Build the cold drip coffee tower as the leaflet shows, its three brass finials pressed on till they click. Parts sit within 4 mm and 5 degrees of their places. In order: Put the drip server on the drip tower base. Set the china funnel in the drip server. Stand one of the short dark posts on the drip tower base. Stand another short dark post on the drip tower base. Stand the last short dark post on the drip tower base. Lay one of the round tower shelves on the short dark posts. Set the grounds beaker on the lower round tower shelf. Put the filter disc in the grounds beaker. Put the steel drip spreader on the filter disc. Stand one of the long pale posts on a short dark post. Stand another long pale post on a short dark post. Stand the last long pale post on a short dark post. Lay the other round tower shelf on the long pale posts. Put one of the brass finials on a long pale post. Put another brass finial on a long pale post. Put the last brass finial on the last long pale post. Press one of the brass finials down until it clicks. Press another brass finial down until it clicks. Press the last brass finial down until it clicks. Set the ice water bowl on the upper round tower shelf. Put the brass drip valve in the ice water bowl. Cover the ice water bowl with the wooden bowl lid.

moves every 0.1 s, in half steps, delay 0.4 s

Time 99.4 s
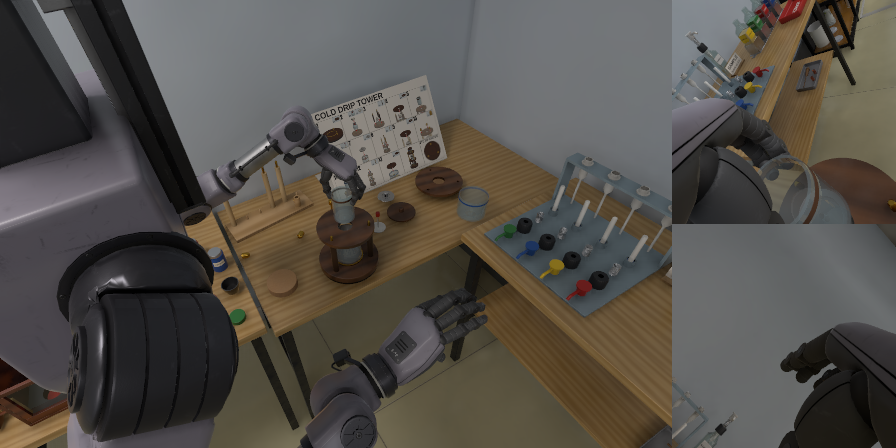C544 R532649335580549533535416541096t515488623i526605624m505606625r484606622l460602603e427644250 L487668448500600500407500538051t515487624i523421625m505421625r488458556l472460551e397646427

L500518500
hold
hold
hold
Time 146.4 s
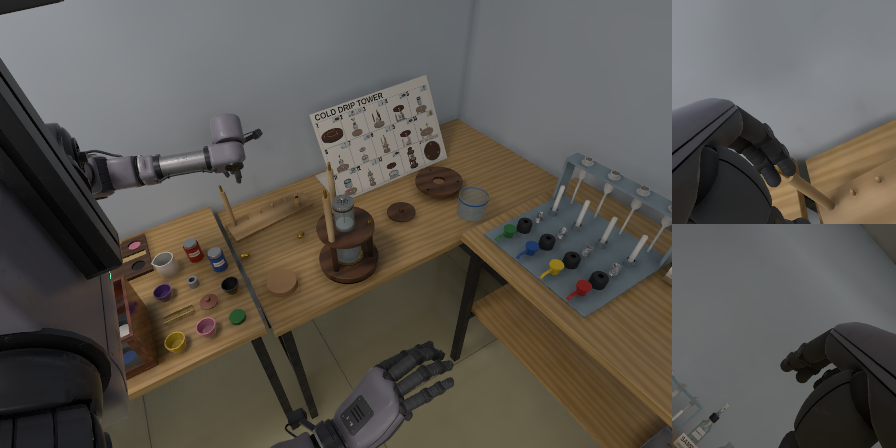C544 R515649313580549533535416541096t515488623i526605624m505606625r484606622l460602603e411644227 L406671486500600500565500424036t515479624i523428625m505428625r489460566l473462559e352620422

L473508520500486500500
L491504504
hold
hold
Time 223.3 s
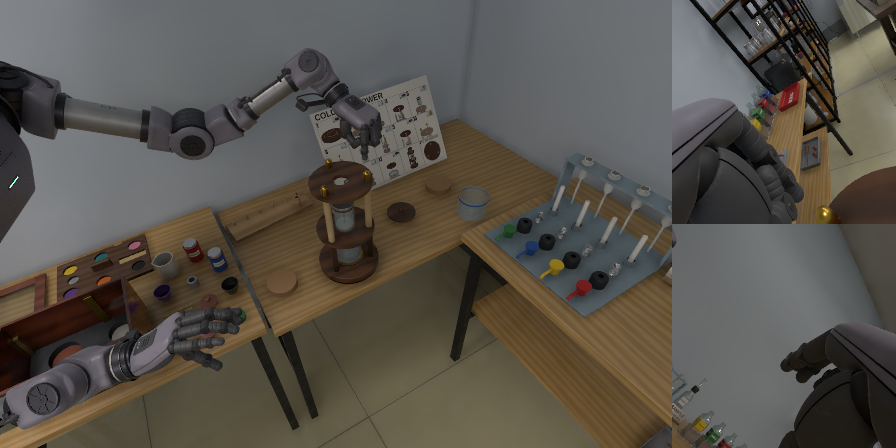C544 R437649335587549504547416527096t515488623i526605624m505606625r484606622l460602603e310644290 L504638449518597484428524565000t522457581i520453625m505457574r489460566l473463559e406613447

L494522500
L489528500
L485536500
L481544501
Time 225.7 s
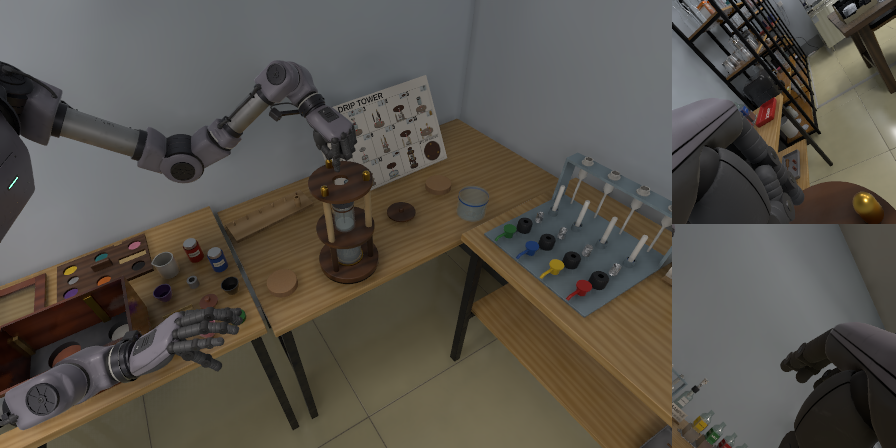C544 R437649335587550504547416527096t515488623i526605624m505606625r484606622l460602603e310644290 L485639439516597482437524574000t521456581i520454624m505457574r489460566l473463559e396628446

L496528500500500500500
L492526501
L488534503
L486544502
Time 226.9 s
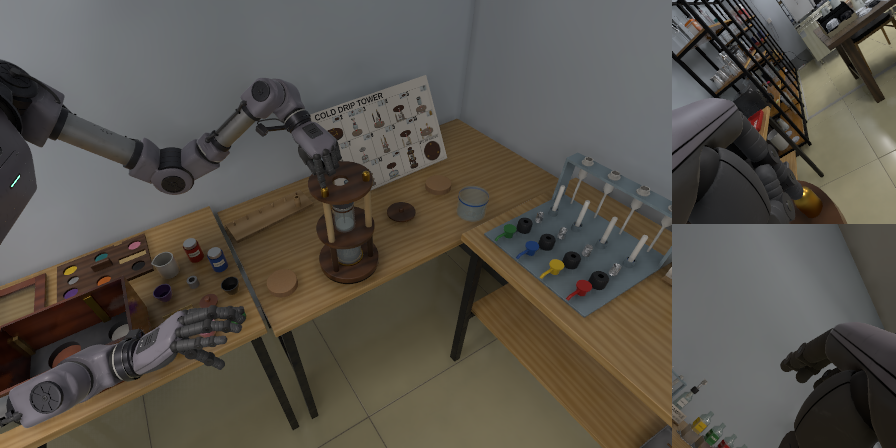C544 R438649335587549504547416526096t515488623i526605624m505606625r484606622l460602603e310644290 L478646436517596480442527577000t521456581i521449626m505457574r489460566l473463559e385637446

Li499512496
Li499515496
L491536499i498518495
L500512500i498521494
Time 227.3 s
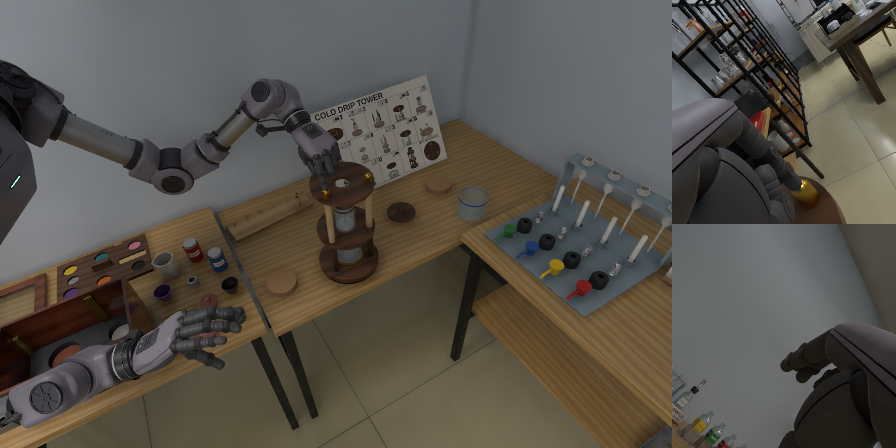C544 R438649335587549504547416526096t515488623i526605624m505606625r484606622l460602603e310644290 L478646436518596479442528576000t521456581i521440628m505457574r489460566l473463559e385637447

L504484505i499517494
L506458510504496505500i499512494
L509452544503490501500i500502499
L511474584502486499500i500494503
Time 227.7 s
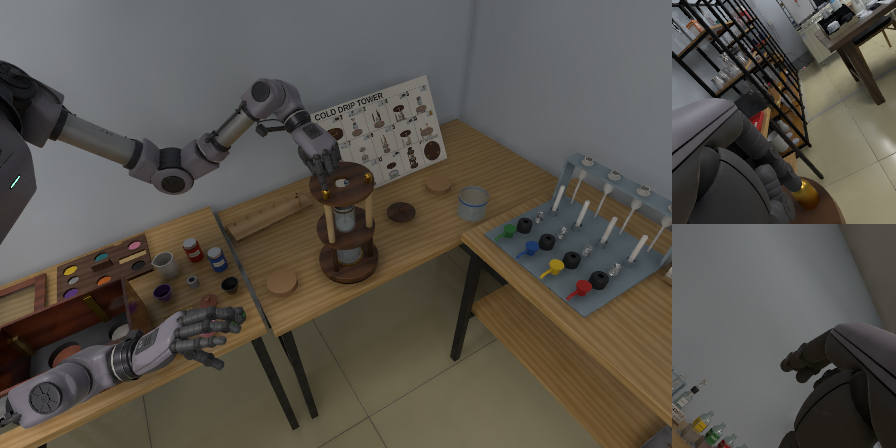C544 R437649335587549504547416526096t515488623i526605624m505606625r484606622l460602603e310644290 L478646436517596479441527576000t521456581i521447626m505457574r489460566l473463559e385637447

L507496607502482499500i501492504
L507502607500482500500
L508510581500486500500i500498501
L504522552502490499500
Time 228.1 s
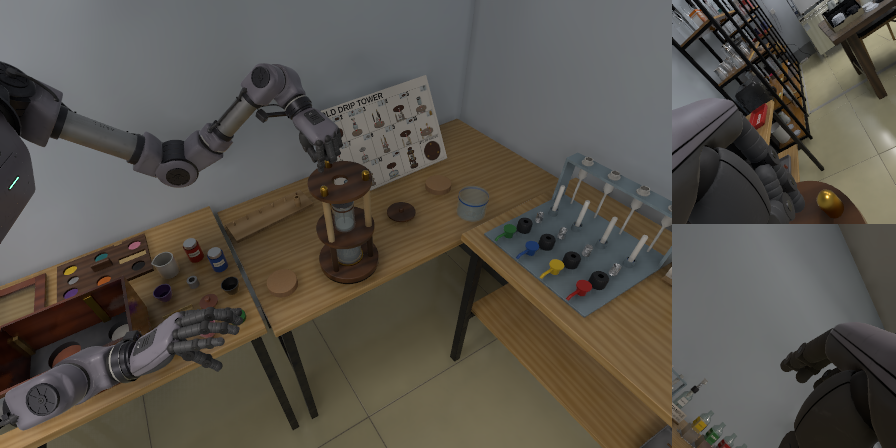C544 R437648335587549504547416527096t515488623i526605624m505606625r484606622l460602603e310644290 L479639442515597481437524574000t521456581i520460621m505457574r489460566l473463559e389633449

L502530525
L499530509500498500500
L498528501
L495526498
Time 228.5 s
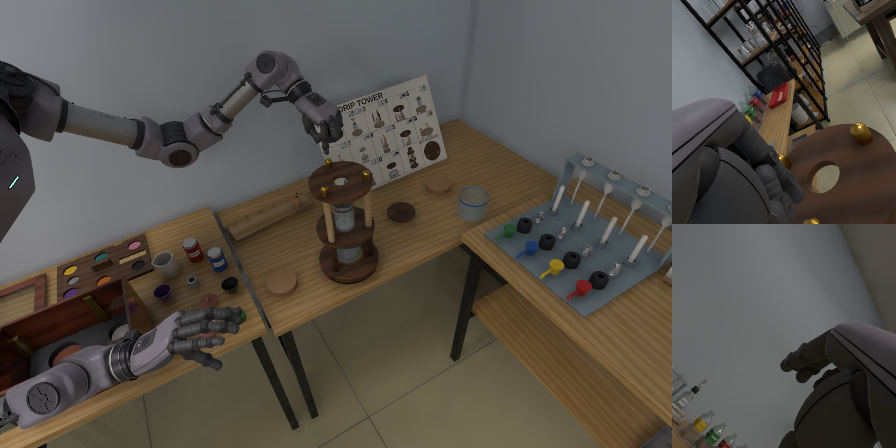C544 R437649335587549504547416527096t515488623i526605624m505606625r484606622l460602603e310644290 L481640462517597483429524567000t521456581i520453624m505457574r489460566l473463559e387628462

L490528497
L486538497
L482546499
L480556498i500499501
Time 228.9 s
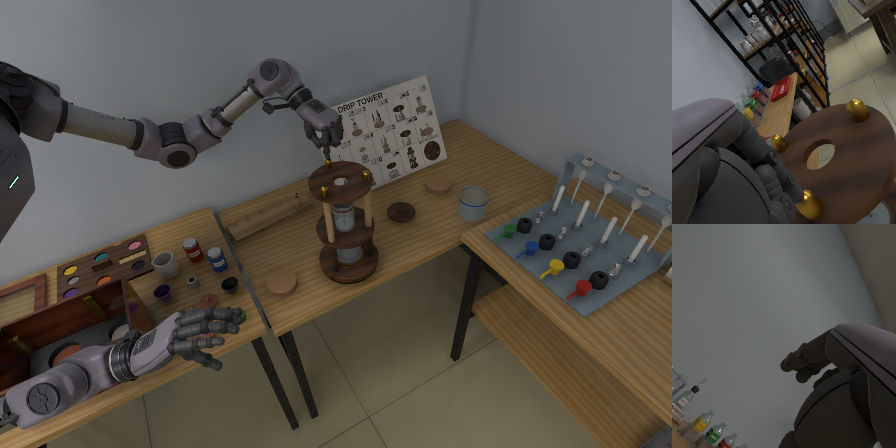C544 R437649335587549504547416527096t515488623i526605624m505606625r484606622l460602603e310644290 L481645465518597484428524565000t521456581i520454624m505457574r489460566l473463559e385629463

L479560496i500498501
Li500499500
Li500501500
hold
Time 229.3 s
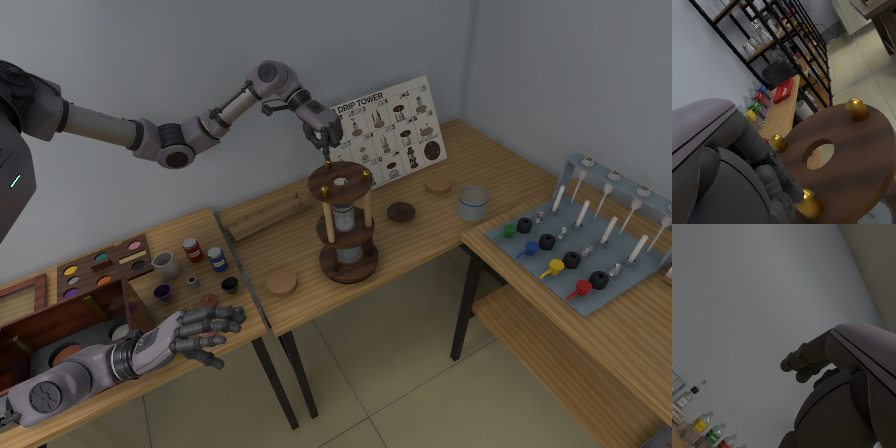C544 R438648335587549504547416526096t515488623i526605624m505606625r484606622l460602603e310644290 L480646465520597483429526565000t521456581i520453625m505457574r489460566l473463559e383630464

Li500501500
L489544494i500503499
L498520494
L502498495
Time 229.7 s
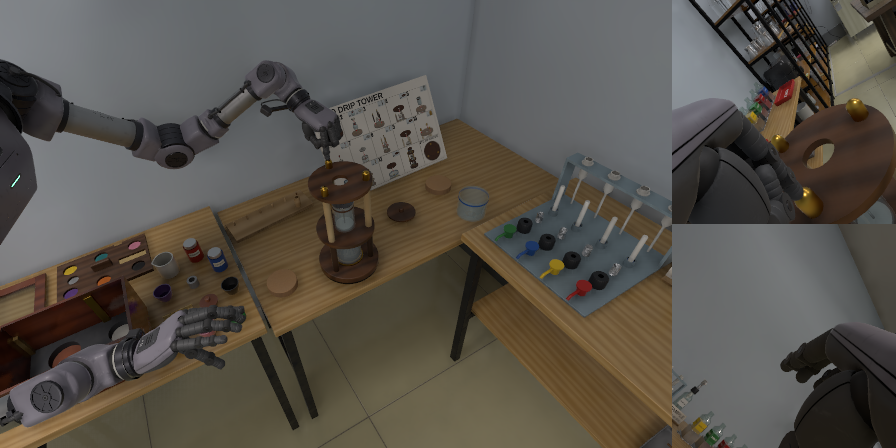C544 R438649336587549504547416526096t515488623i526605624m505606625r484606622l460602603e310644290 L480646465521596483429527565000t521456581i521451625m505457574r489460566l473463559e382631464

L506478498i500502499
L506472500
L504482500i500499500
hold
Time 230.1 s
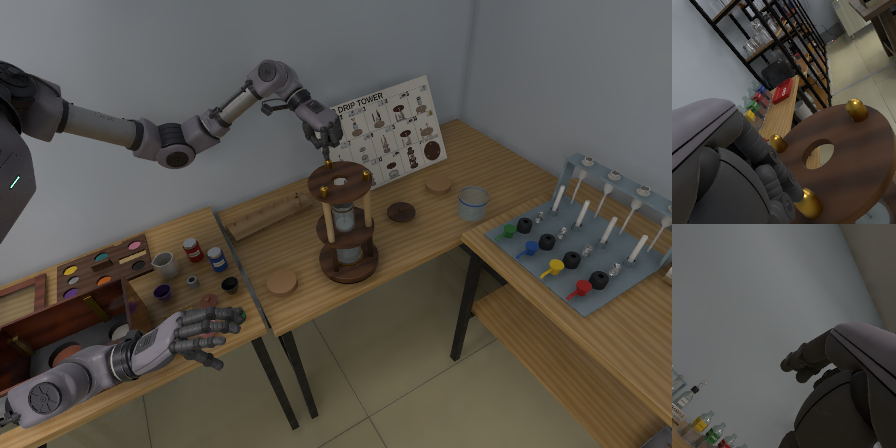C544 R437649335587549504547416527096t515488623i526605624m505606625r484606622l460602603e310644290 L480646465518597483428525565000t521456581i520453625m505457574r489460566l473463559e383630464

Li500498501
hold
Lt500499503i501494502m500500501
Lt499503520i502478505m500498515
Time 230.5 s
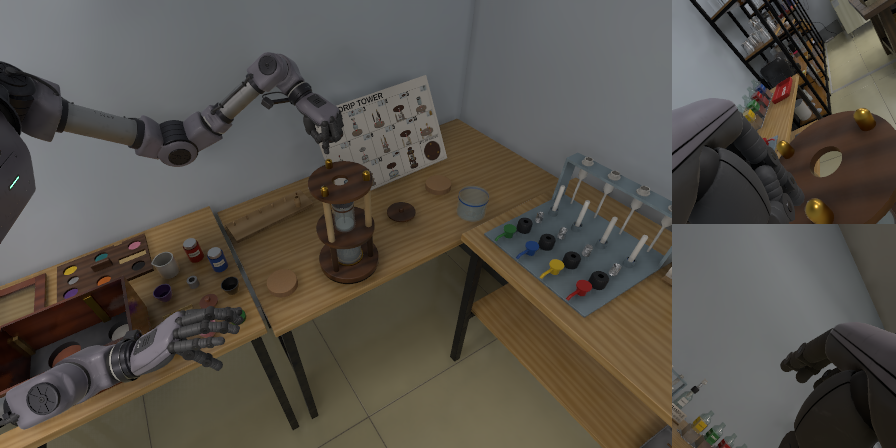C544 R437649335587549504547416527096t515488623i526605624m505606625r484606622l460602603e310644290 L481642465517597484428524565000t521456580i520455624m505457574r489460566l473463559e386628464

Lt497522539i504458504m500486536
Lt495545538i505449499m500455546
Lt496548522i503464497m500442533
Lt498535504i502478495m500454512
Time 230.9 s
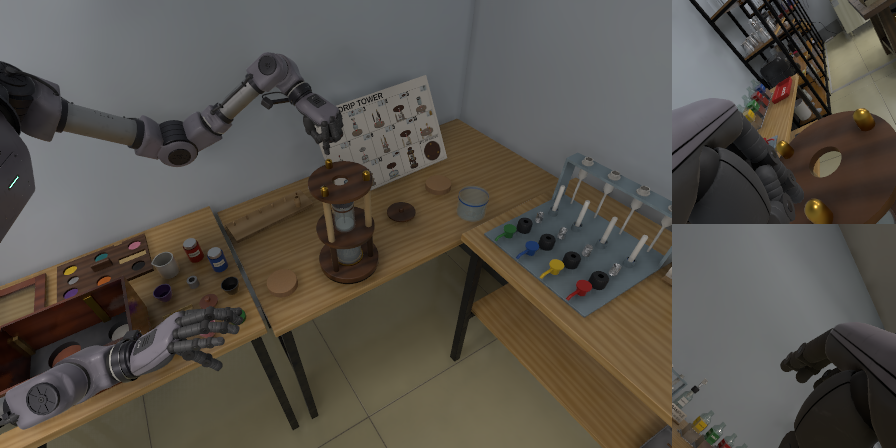C544 R437649335587549504547416527096t515488623i526605624m505606625r484606622l460602603e310644290 L481642465517597484428524566000t521456583i521452625m505457576r489460566l473463559e386628464

Lt499517497m500477500
Lt500506498m500492499
hold
Lt500501500
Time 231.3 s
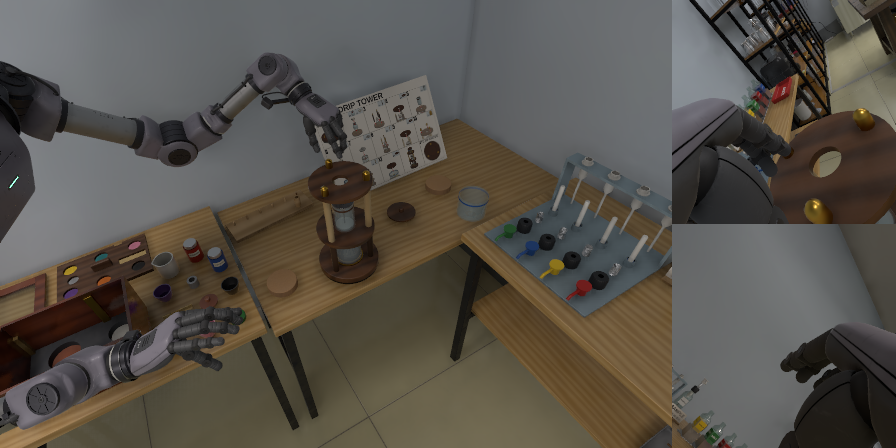C544 R437649335587549504547416527096t515488623i526605624m505606625r484606622l460602603e310644290 L481642465517597484428524566083t516502625i525401626m505407626r489460566l473463559e386628464

hold
hold
hold
B502501499
B508505495
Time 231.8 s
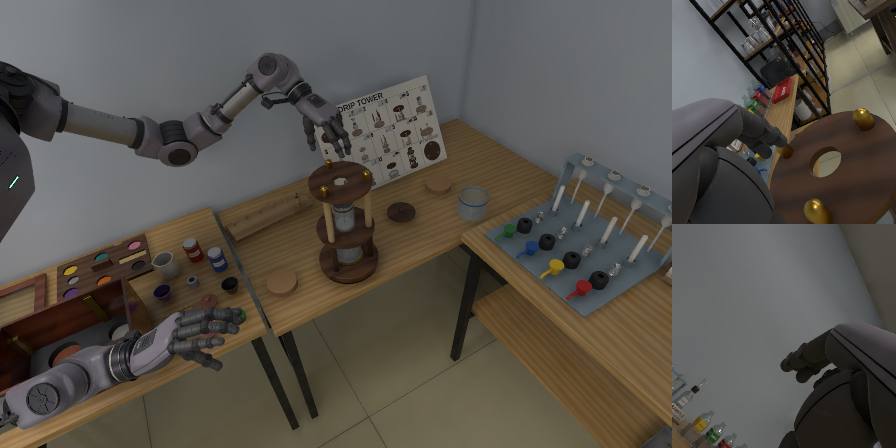C544 R437649335587549504547416527096t515488623i526605624m505606625r484606622l460602603e310644290 L481642465517597484428524566096t515512623i526394624m505393625r489460566l473463559e386628464

B517509490
B526514485
B533519481
B541523476
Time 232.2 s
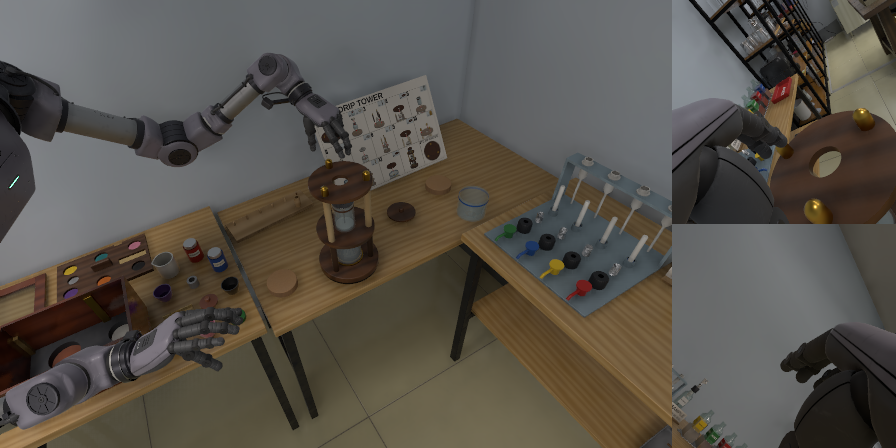C544 R437649335587550504547416527096t515488623i526605624m505606625r484606622l460602603e310644290 L481642464517597484428524566096t515512623i526394624m505393625r489460566l473463559e386628464

B547526473
B553529470
B557531467
B560532465
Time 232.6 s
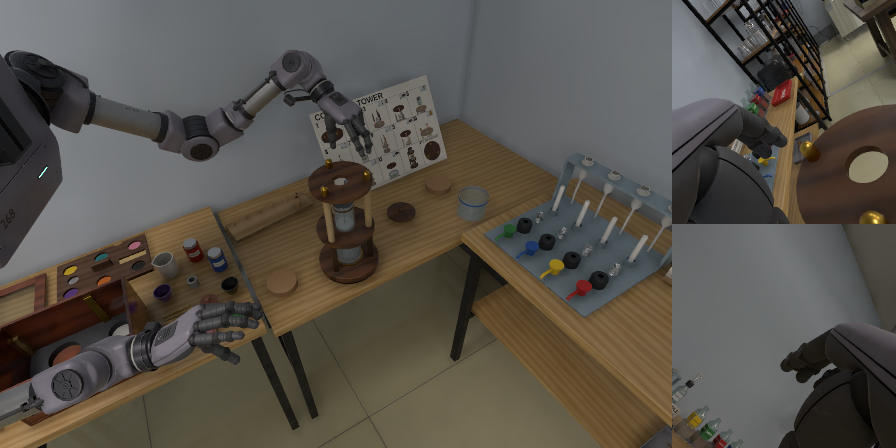C544 R446649338587549500548416524096t515488623i526605624m505606625r484606622l460602603e316644298 L497642465516597483432524569096t515512623i526394624m505393625r489460566l473463559e399628468

B560532465
B561533465
B560532466
B558531467
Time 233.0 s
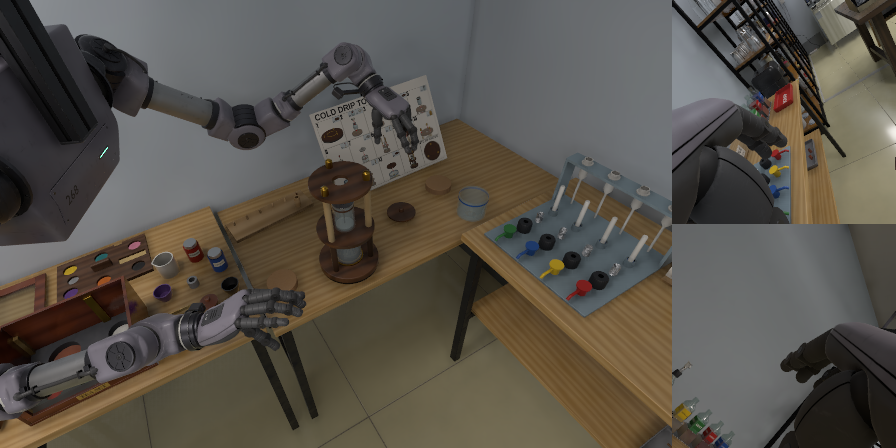C544 R465649343587549492550416520096t515488623i526605624m505606625r484606622l460602603e331644314 L527642465515597482438524575096t515512623i526394624m505393625r489460566l473463559e429628476

B554529469
B548526472
B540522476
B534519480
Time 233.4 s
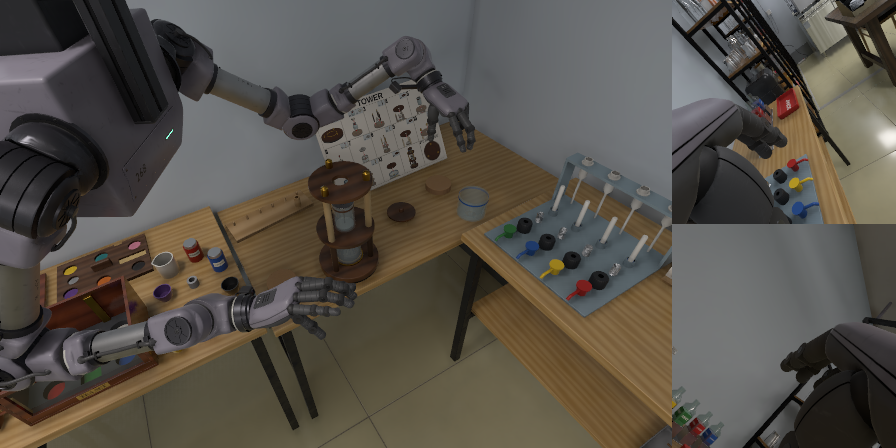C544 R486649346585549483552416514096t515488623i526605624m505606625r484606622l460602603e349644331 L560642461513597480446523581096t515512623i526394624m505393625r489460566l473463559e463628482

B527515484
B518510490
B508505495
hold
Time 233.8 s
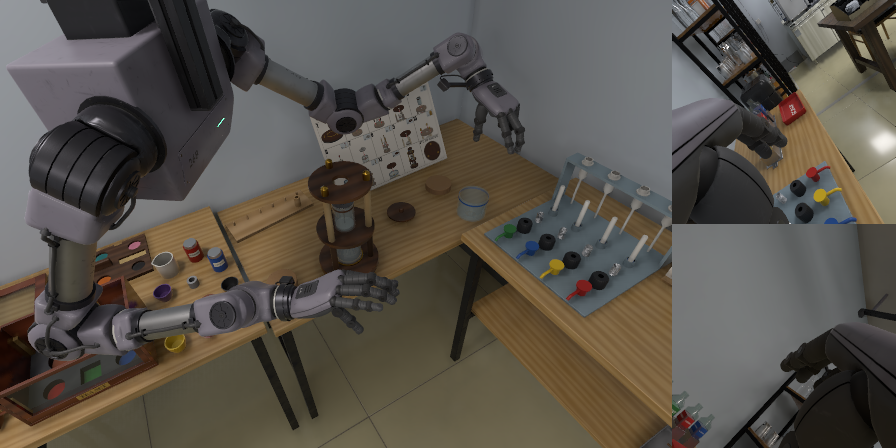C544 R502649347583549476553416510096t515488623i526605624m505606625r484606622l460602603e366644344 L585642455511597479453523585096t515512623i526394624m505393625r489460566l473463559e492628485

hold
hold
hold
hold
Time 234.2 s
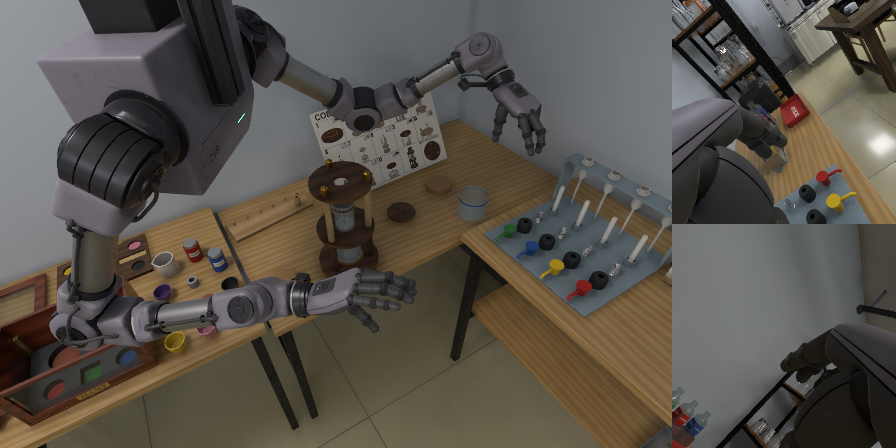C544 R508649347583549473553416509096t515488623i526605624m505606625r484606622l460602603e373644349 L593642453510597479456524586096t515512623i526394624m505393625r489460566l473463559e504628485

hold
L499528518502488504500
L496560536504474505500
L494578548505468507500
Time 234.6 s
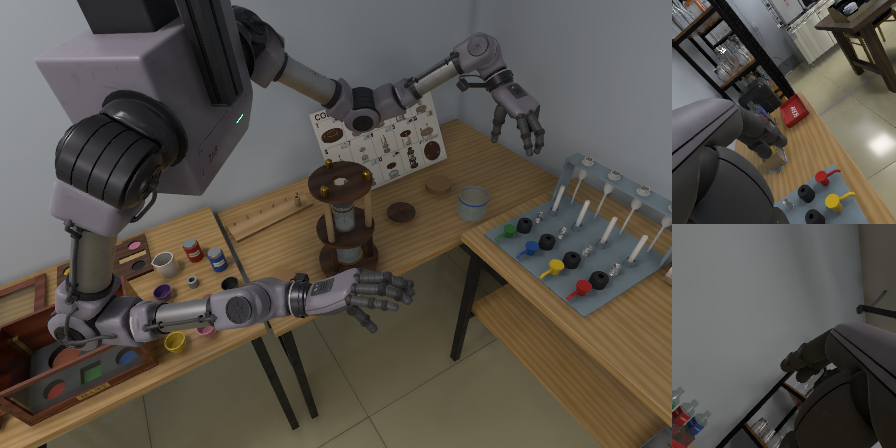C544 R507649347583549474553416509096t515488623i526605624m505606625r484606622l460602603e372644349 L593642453511597479455524586096t515512623i526394624m505393625r489460566l473463559e504628485

L493584552508464508500
L496586554508462508500
L495586552508464508500
L495586552508464508500
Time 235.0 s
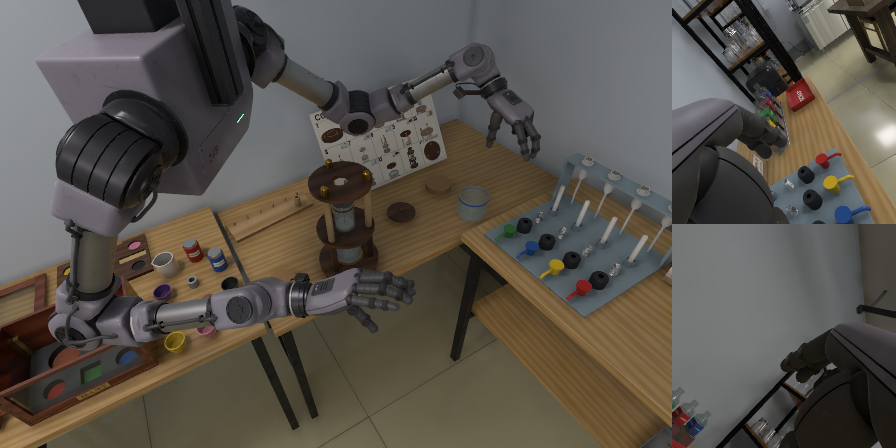C544 R507649347583549474553416509096t515488623i526605624m505606625r484606622l460602603e372644349 L592650458510598482445521581096t515512623i526394624m505393625r489460566l473463559e501631487

L495586552508464508500
L495586552507464506500
L495586552507464506500
L495586552508464508500
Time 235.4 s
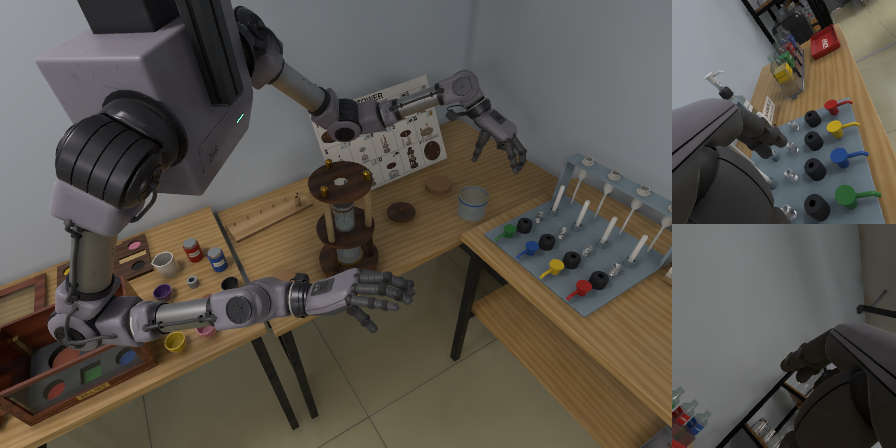C544 R507649347583549474553416509096t515488623i526605624m505606625r484606622l460602603e372644349 L591668470508599489424513564096t515512623i526394624m505393625r489460566l473463559e492637490

L495584552508464508500
L497572545507468506500
L497556534506476504500
L499530518503486503500
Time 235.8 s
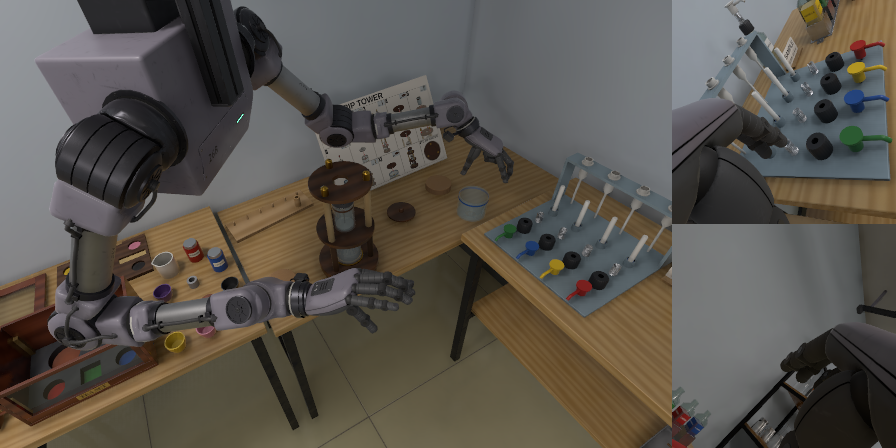C544 R507649347583549474553416509096t515488623i526605624m505606625r484606622l460602603e372644349 L590687481504600495409506542096t515512623i526394624m505393625r489460566l473463559e487641490

hold
L503500501
hold
hold
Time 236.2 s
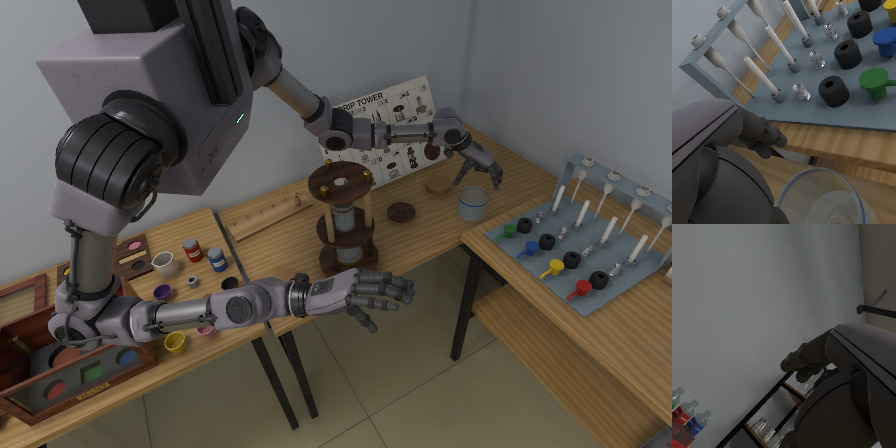C544 R507649347583549473553416509096t515488623i526605624m505606625r484606622l460602603e372644349 L589701490500600500403500523096t515512623i526394624m505393625r489460566l473463559e486642487

L499522498
L499544498
L499552498
L500546500
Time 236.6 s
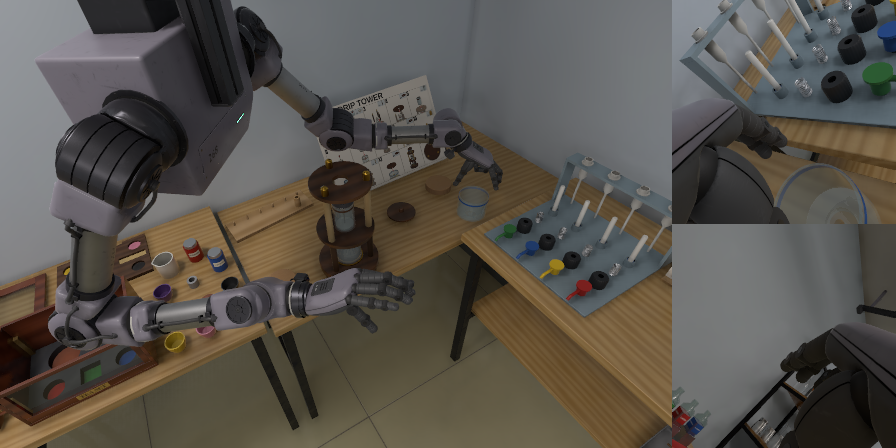C544 R507649347583549474553416509096t515488623i526605624m505606625r484606622l460602603e372644349 L589701491500600500402500522096t515512623i526394624m505393625r489460566l473463559e486642487

L500538500
L500528500
L500516500
hold
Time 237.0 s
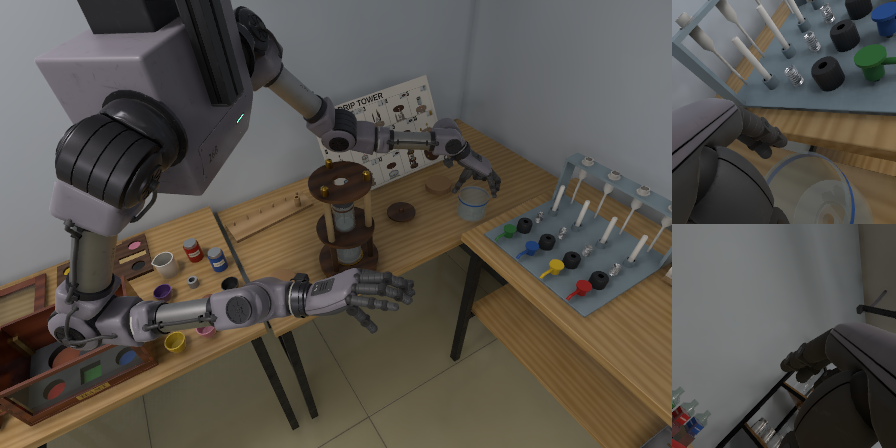C544 R507649347583549473553416509096t515488623i526605624m505606625r484606622l460602603e372644349 L589710490500600500402500522096t515512623i526394624m505393625r489460566l473463559e488641485

hold
Lt500498500i499505501m500502500
Lt500495501i499509501m500506500
Lt500492501i499511501m500509500
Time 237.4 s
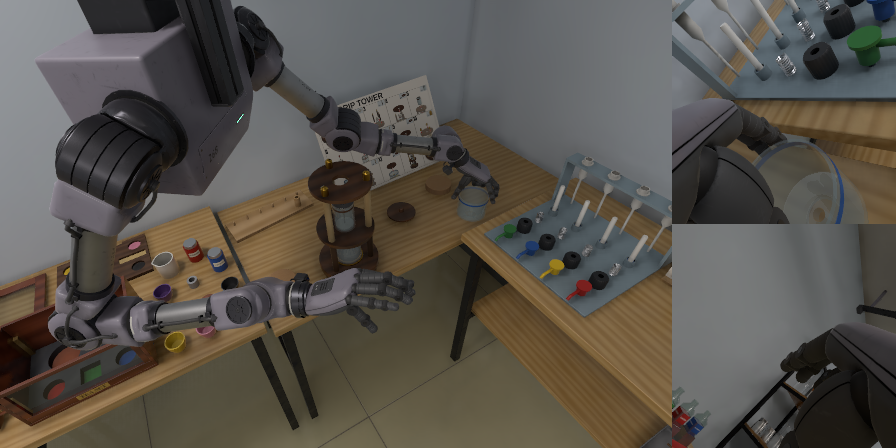C544 R507649347583549473553416509096t515488623i526605624m505606625r484606622l460602603e372644349 L589715490500600500402500522096t515512623i526394624m505393625r489460566l473463559e491640483

Lt500492501i499506500m500510500
Lt500498500i500499500m500505500
Lt500497500i500502500m500501500
Lt500486502i499508501m500505500r500499498l500500499
Lt500474502i499514501m500511500r500500497l500500497
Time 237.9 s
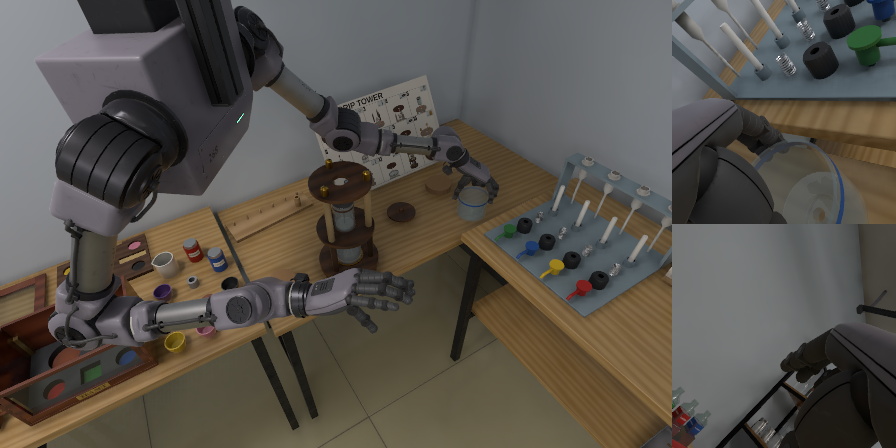C544 R507649347583549474553416509096t515488623i526605624m505606625r484606622l460602603e372644349 L589715490500600500402500522092t515508624i525403625m505399625r489460566l473463559e491640483

Lt501466501i499517502m500516500r500500497
Lt501468500i499517501r500500497l500500497
L500500500t502468500i499519501m500517499r500500497l500500498
Lr500500497l500500498
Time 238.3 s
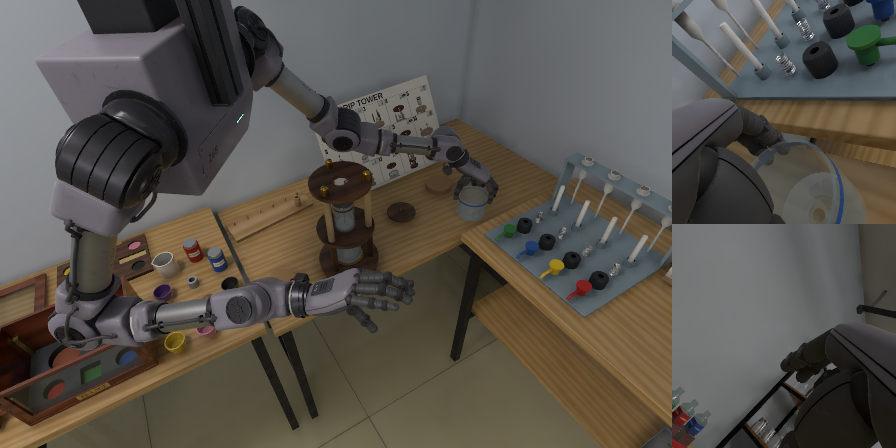C544 R507649347583549474553416509096t515488623i526605624m505606625r484606622l460602603e372644349 L589715490500600500402500522086t515504624i525404625m505403625r489460565l473463559e491640483

Lr500500497l500500498
L500494500
L496468500500502500500t503468500r500499497l500499498
L488434498500504500500
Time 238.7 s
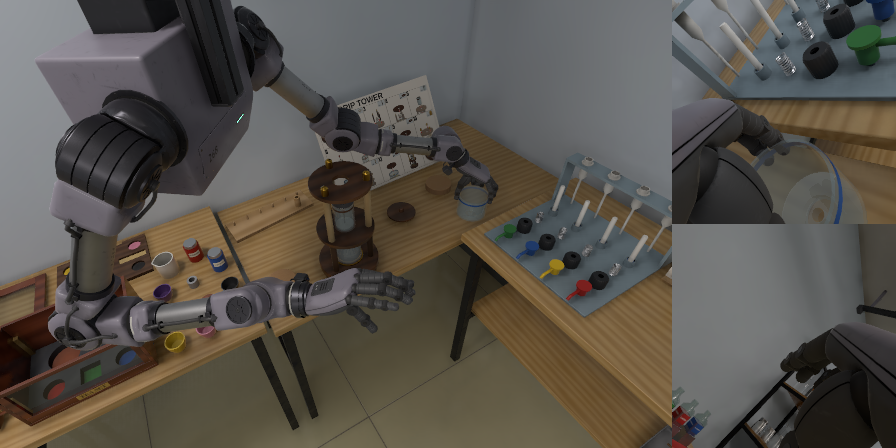C544 R507649347583549474553416509096t515488623i526605624m505606625r484606622l460602603e372644349 L589715490500600500402500522085t514503624i525404625m505403625r489460561l473463555e491640483

L474410495500508500500
L462406492500512500500r500499499l500499499
L452402489500514500500
L452404487498514501500
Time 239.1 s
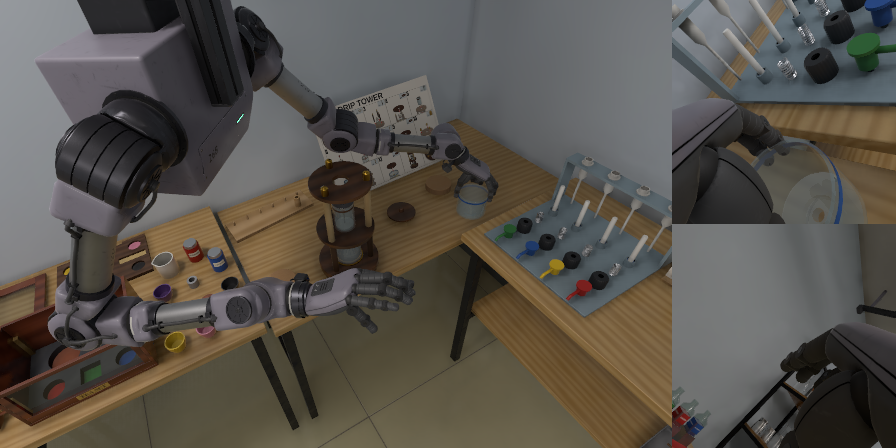C544 R507649346583549474553416509096t515488623i526605624m505606625r484606622l460602603e372644349 L588710490500600500403500523085t515503624i525404625m505403625r488459558l473462553e489641484

L454406489498514501500r500499499l500499499
L454404489498514501500
L452404489499514503500
L452402489499514503500
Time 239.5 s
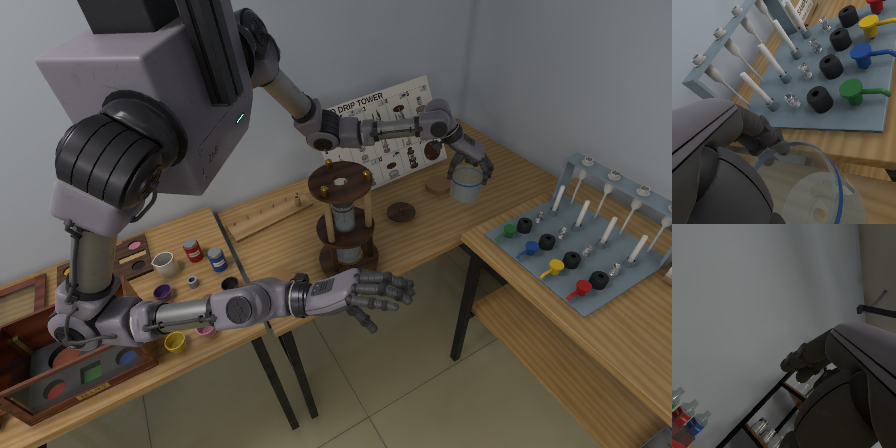C544 R507649347583549474553416509096t515488623i526605624m505606625r484606622l460602603e372644348 L580690488500600501405500531085t515503624i525404625m505403625r488458556l472461552e477645493

L455406490498514501500
L454404489498516501500
L453404491499514503500
L455408490499514503500
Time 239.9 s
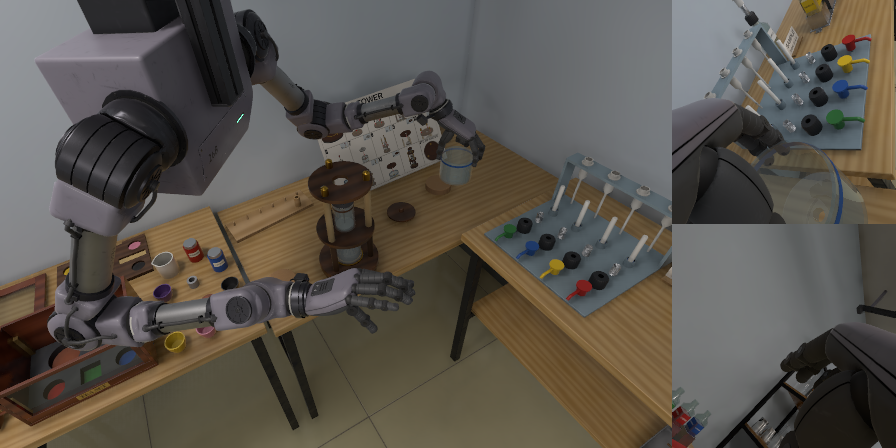C544 R507649347583549474553416509096t515488623i526605624m505606625r484606622l460602603e372644348 L569670485500600500408500540085t515503624i525404625m505403625r488457556l472460551e470642505

L464424491498512501500
L472440494498508501500
L485466495498504501500
hold
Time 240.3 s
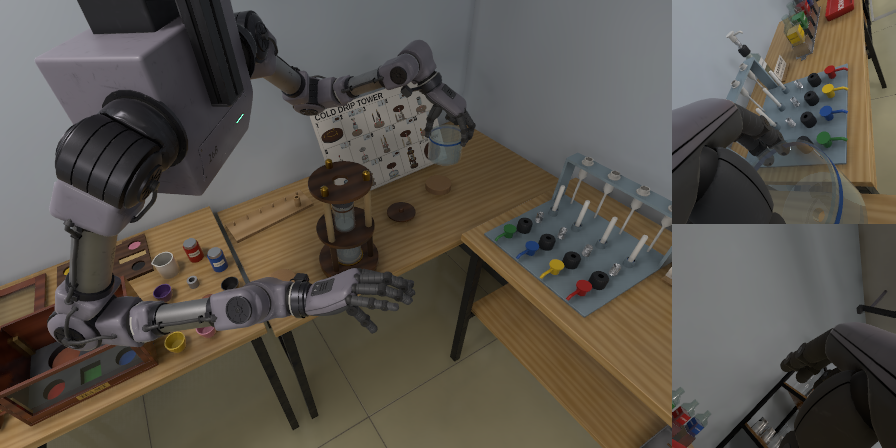C544 R507649347583549474553416509096t515488623i526605624m505606625r484606622l460602603e372644348 L559650483500600501413500549085t515503624i525404625m505403625r488457556l472460551e468632521

hold
hold
L501498502
hold
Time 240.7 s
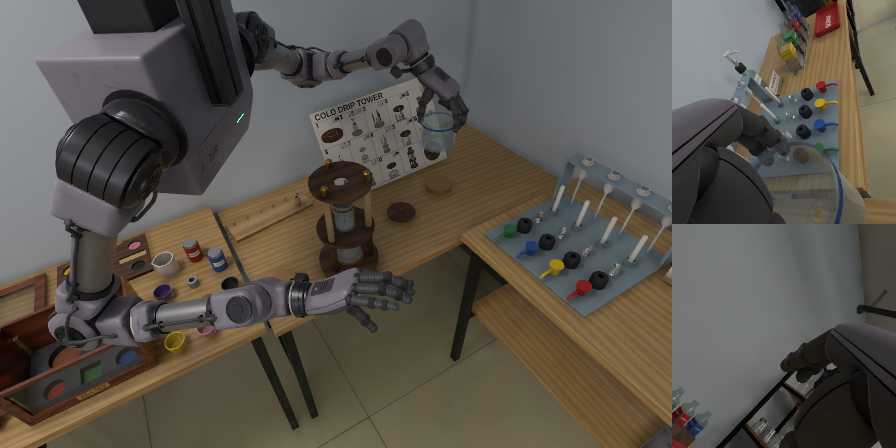C544 R507649347583549474553416509096t515488623i526605624m505606625r484606622l460602603e372644348 L554640482500600500416500554085t515503624i525404625m505403625r488457556l472460551e467618534

R500496500 L500494500
R500482500e500482500 L500482500e500482500
R500466500e500464500 L500464500e499466498
R500454500e500456500 L501452502e502454499
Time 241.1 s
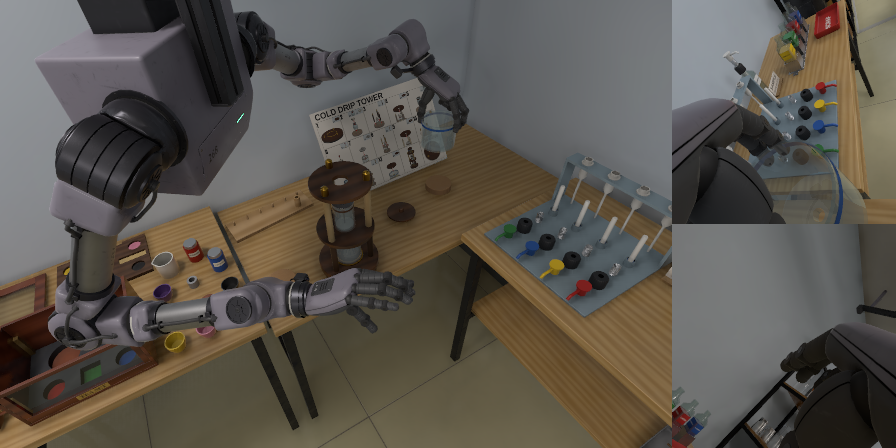C544 R507649347583549474553416509096t515488623i526605624m505606625r484606622l460602603e372644349 L554640482500600500416500554085t515503624i525404625m505403625r488457556l472460551e467617534

R500450500e500458496 L501448502e503450503
R500450500e502458495 L500450500e503452503
R502456499e502458499 L500456500e500458500
R500468500e501458508 L500468500e498466494
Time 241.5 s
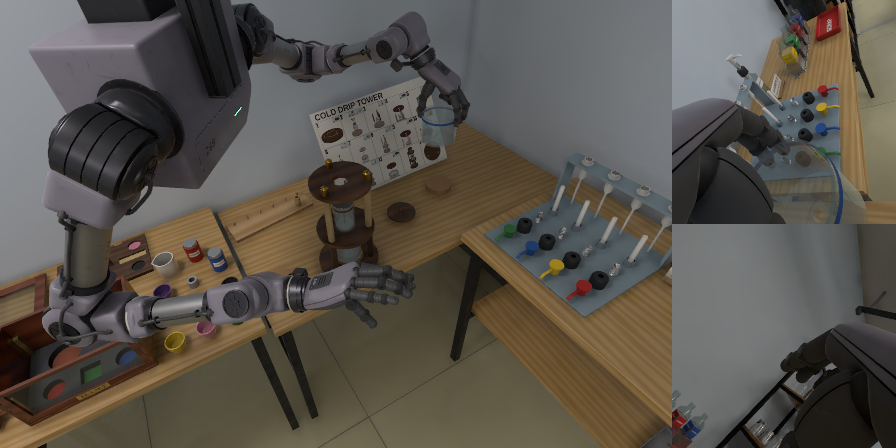C544 R507643347583549474553416509096t515488623i526605624m505606625r484606622l460602603e372641348 L554634482500600500416500554085t515503624i525404625m505403625r488457556l472460551e467613534

R501486502e500474511 L500484500e497484493
Lt504468500
hold
hold
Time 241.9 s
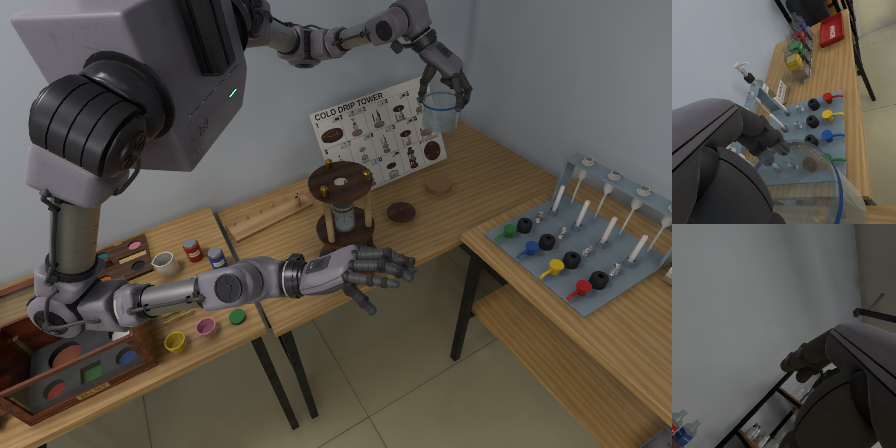C544 R507633346583549474553416509096t515488623i526605624m505606625r484606622l460602603e372631347 L554624482500600500416500554085t515503624i525404625m505403625r488457556l472460551e467603535

hold
B499499500
Lt501468500 B496496500
B488490500
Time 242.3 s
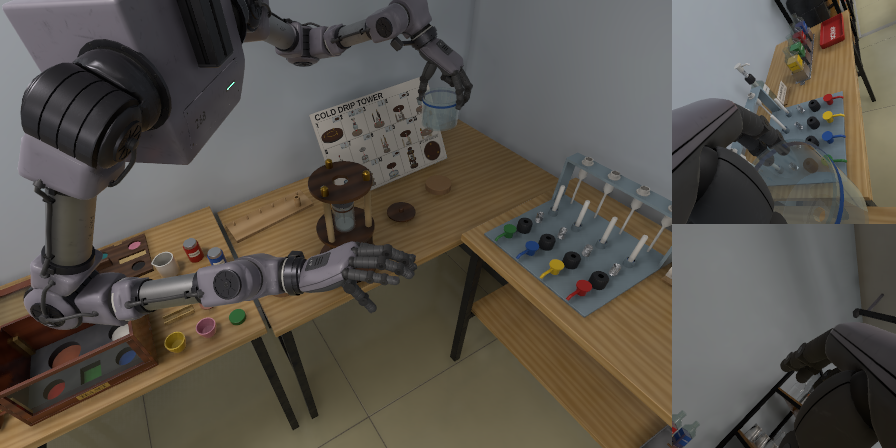C544 R507633347583549474553416509096t515488623i526605624m505606625r484606622l460602603e372628349 L554624482500600500416500554085t517503624i525404625m505403625r488457556l472460551e467601534

B479483500
B470475501
B463468501
B456462501
B453460500
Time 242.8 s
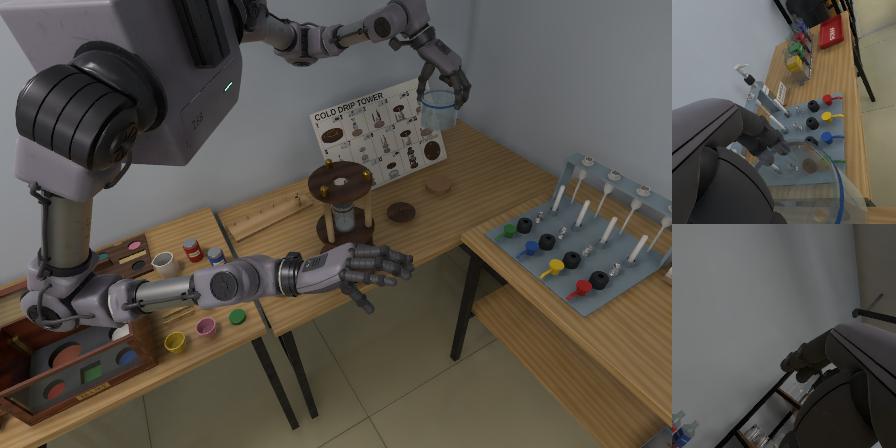C544 R505632346583549474553416509096t515488623i526605624m505606625r484606622l460602603e370628347 L552623481500600500416500554085t516503624i525404625m505403625r488457556l472460551e464601533

B451458501
B449457501
B450458501
B453460500
